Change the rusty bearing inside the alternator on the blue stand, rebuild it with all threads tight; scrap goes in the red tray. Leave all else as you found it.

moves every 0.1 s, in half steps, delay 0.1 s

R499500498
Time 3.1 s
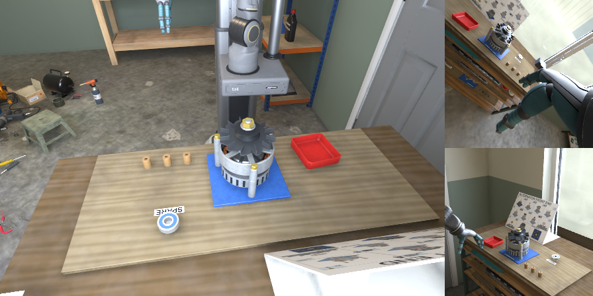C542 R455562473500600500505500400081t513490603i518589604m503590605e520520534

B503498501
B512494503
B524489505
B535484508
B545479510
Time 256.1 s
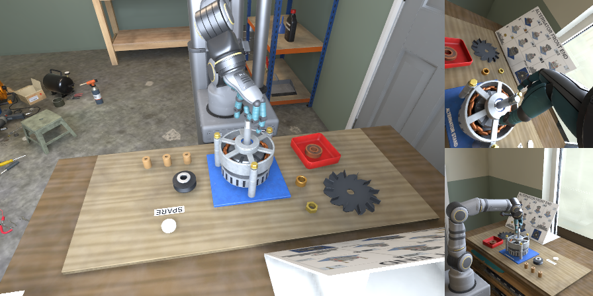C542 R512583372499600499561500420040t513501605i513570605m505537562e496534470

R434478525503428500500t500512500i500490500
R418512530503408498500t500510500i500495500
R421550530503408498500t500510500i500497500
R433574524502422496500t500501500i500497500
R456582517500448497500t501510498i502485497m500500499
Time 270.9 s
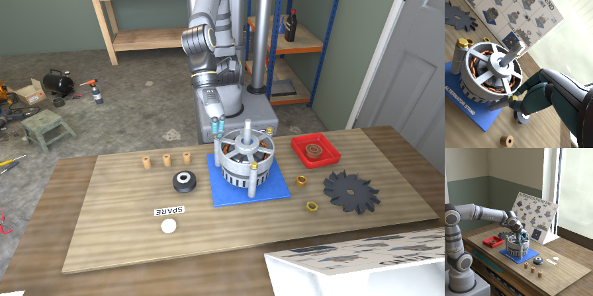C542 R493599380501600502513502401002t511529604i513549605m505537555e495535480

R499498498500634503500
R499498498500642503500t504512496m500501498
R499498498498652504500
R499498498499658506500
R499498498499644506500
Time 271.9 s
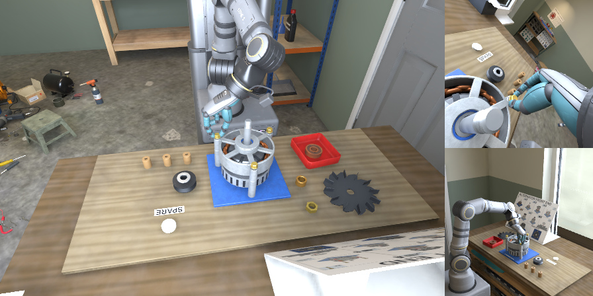C542 R494599380500600500401500490002t512529604i513550605m505538552e500535460

R499498498500492500500t503511497i502489497
R499498498500476500500t501504499i501495499
R499494498499434498500t500499500i500501500
R499492498502392499500
R499492498502360499500t500499500i500502500
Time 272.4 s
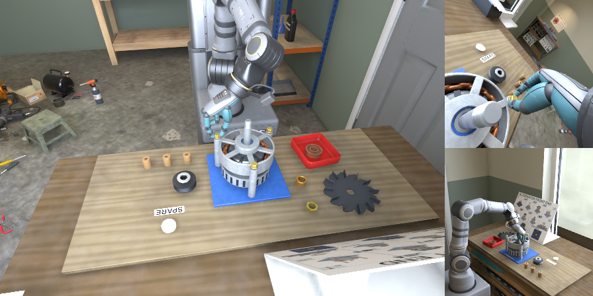C542 R494599380500600500402500478004t512528604i513550606m505538552e501534463

R499492498500348500500t500498500i500502500
R499494498497352500500t500496500i500503500
R499496498496360498500i500503499
R498496497496368498500t500497500m500499502
R498498497496372498500m500500504
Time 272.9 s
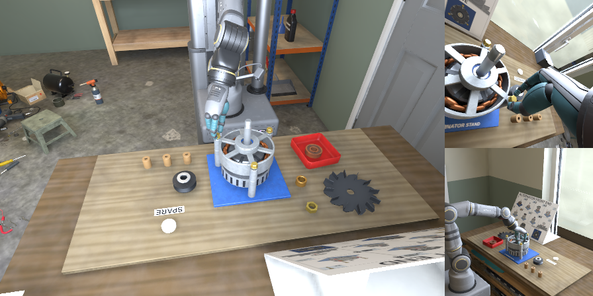C542 R494598380500600502464502407010t513524605i513554605m505538552e502535481

R499500496499370498500t500499500m500500505
R500500497499362498500i499501501m500500504
R500500497499352498500t500499500m500499506
R500500497498344497500
R502500496498340497500m500499503
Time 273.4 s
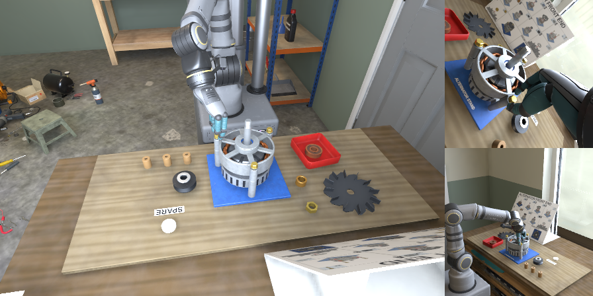C542 R493598380499600502553502415012t512523604i513557606m505537558e494534474

R502502496499338496500m500500502
R503506498499346496500
R502506499502388496500
R500504500502436496500
hold
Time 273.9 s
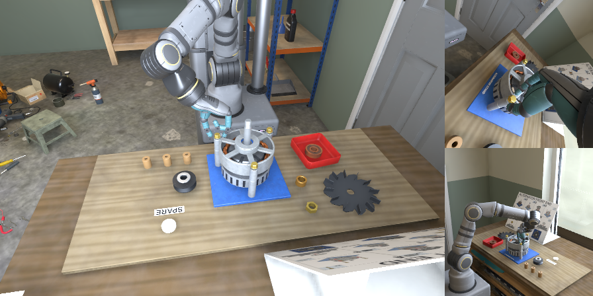C542 R494598379499600499600501504012t512522604i512557606m505536562e500539446

hold
hold
hold
R500500500502488499500t500505500i500493500
R503502500503480500500
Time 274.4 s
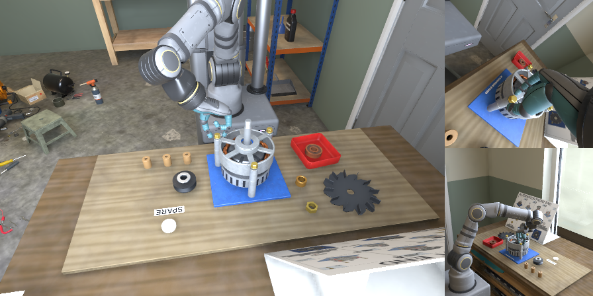C542 R494599380500600500599500515012t512522604i512557606m505537562e500540443

R502502499503480500500t500505500i501493500
Rt500505500i501493500
R500500500500498500500t500499500i501493500
R500500500500506500500t500502499i500495498
R500500500500518500500t501508497i502491496m500500499
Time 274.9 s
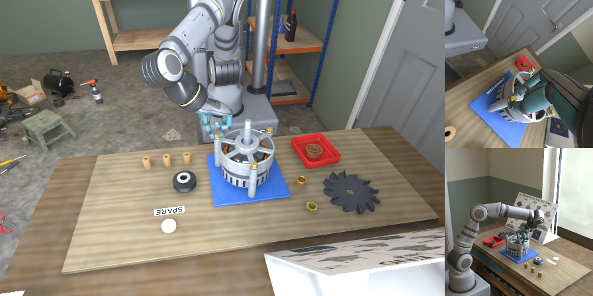C542 R494599380500600501597500524004t513526605i513549607m505537562e500541440

R497500500500536500500t501514495i502488494m500500497
R497500500498574501500t502515495i503487493
R497500500498614501500i502487494m500500497
R500498500498642501500t502513496m500500497
R498496501500656500500
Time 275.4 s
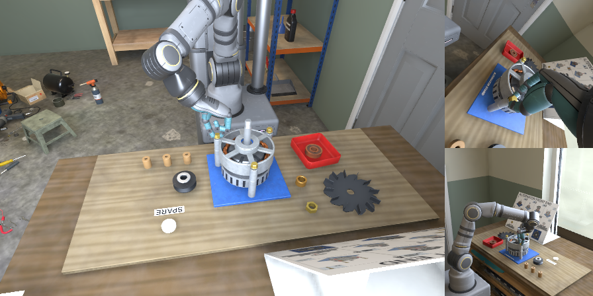C542 R494599379499600500598501480002t512528604i513548605m505537559e499538449

R498498501500656500500m500500497
R499498498499652498500
R499496498497644500500
R499496498496638501500t505512497m500500498
R500498500497632502500
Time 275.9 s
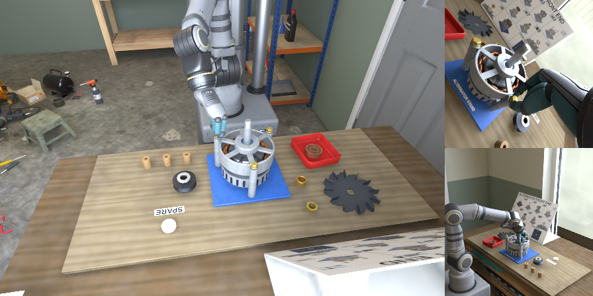C542 R494599380500600503531502405002t511529604i513549605m505537556e493534476

R500498500497630502500
R500498500497630502500m500501498
R500498500498638504500
R500498500498648504500
R500498500499656506500
